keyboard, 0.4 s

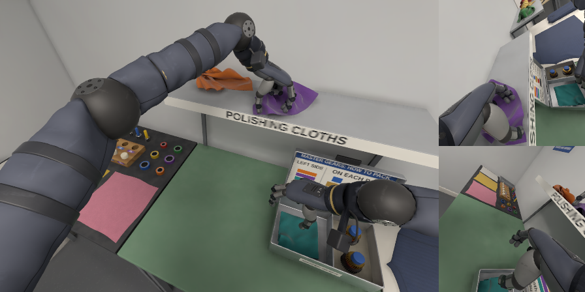R 179 467 248, -6 100 7, -67 -9 73, 70, tips 15 4 124, 24 89 125, 7 89 125, -10 41 66, -21 39 59. L 153 295 475, 3 100 1, -99 3 -13, 57, tips 14 -10 124, 24 -82 125, 6 -82 125, -10 -40 66, -21 -40 60. Head 0 43. Camera 720, 0 68 73, 100 0 0

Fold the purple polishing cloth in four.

R> x1 L> a4 s9 q3 j1 thumb 0 -1 0
